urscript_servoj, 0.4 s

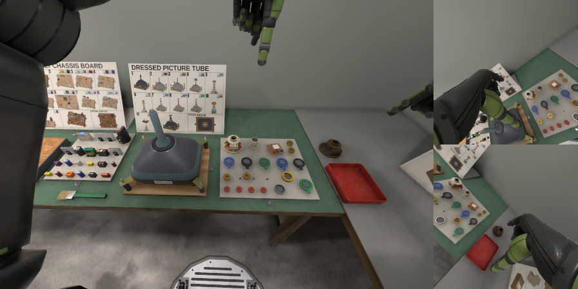R joints 26 88 13 113 93 -91 10, 377 -422 299, 1 -7 -100, 98 22 -1, 72, tips 15 -12 123, 16 105 124, 6 43 75, -10 40 66, -21 39 60. L joints 127 1 -82 70 87 -97 68, 478 -74 418, 0 0 -100, -100 0 0, 72, tips 15 12 123, 15 -106 124, 6 -44 74, -10 -40 67, -21 -39 60. Torso joints 308. Base. Head 2 47. Camera 101 -1 528, 68 2 -73, 3 -100 0
servoj([0.4495, 1.5352, 0.2281, 1.9676, 1.6232, -1.5914, 0.1758]) # right
rq_move(64) # right
set_thumb([0.015, -0.012, 0.123]) # right
set_index([0.016, 0.105, 0.124]) # right
set_middle([0.006, 0.043, 0.075]) # right
set_ring([-0.010, 0.040, 0.066]) # right
set_little([-0.021, 0.039, 0.060]) # right
servoj([2.2123, 0.0237, -1.4368, 1.2190, 1.5214, -1.6956, 1.1929]) # left
rq_move(64) # left
set_thumb([0.015, 0.012, 0.123]) # left
set_index([0.015, -0.106, 0.124]) # left
set_middle([0.006, -0.044, 0.074]) # left
set_ring([-0.010, -0.040, 0.067]) # left
set_little([-0.021, -0.039, 0.060]) # left
set_torso([0.308])
set_base([0.000, 0.000, 0.0000])
set_head([0.0306, 0.8211])

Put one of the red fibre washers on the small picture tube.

servoj([0.7072, 1.5281, -0.1195, 2.0426, 1.6652, -1.4949, 0.1017]) # right
set_index([0.016, 0.106, 0.124]) # right
servoj([2.2203, 0.0255, -1.4517, 1.2211, 1.5345, -1.6846, 1.1949]) # left
set_index([0.016, -0.106, 0.124]) # left
set_ring([-0.010, -0.041, 0.067]) # left
set_little([-0.021, -0.039, 0.059]) # left
set_base([0.000, 0.000, 0.0001])
